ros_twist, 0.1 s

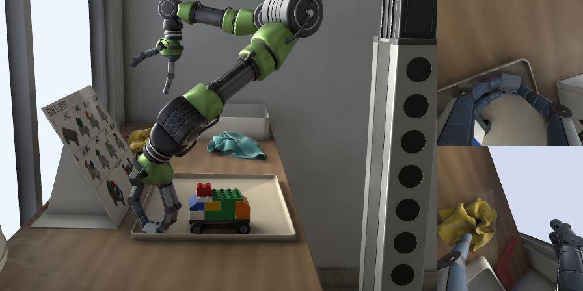R 624 -368 254, 58 -5 -81, 78 -25 57, 126, tips 0 -75 146, 12 74 147, -12 74 147. L 514 439 28, 0 0 -100, 90 -44 0, 25, tips 0 20 144, 12 -21 147, -12 -22 147. Base. Camera 360 1599 453, 2 -98 -22, -100 -2 1

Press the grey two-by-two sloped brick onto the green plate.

right_twist: {linear: {x: 0.000, y: 0.000, z: 0.000}, angular: {x: 0.00, y: 0.00, z: 0.00}}
right_gripper: {position: 0.126}
right_thumb: {thumb_x: 0.000, thumb_y: 0.000, thumb_z: 0.000}
right_index: {index_x: 0.000, index_y: 0.000, index_z: 0.000}
right_middle: {middle_x: 0.000, middle_y: 0.000, middle_z: 0.000}
left_twist: {linear: {x: 0.004, y: 0.002, z: 0.084}, angular: {x: 0.00, y: 0.00, z: 0.00}}
left_gripper: {position: 0.009}
left_thumb: {thumb_x: 0.000, thumb_y: 0.000, thumb_z: 0.000}
left_index: {index_x: 0.000, index_y: 0.000, index_z: 0.000}
left_middle: {middle_x: 0.000, middle_y: 0.000, middle_z: 0.000}
cmd_vel: {linear: {x: 0.000, y: 0.000}, angular: {z: 0.00}}
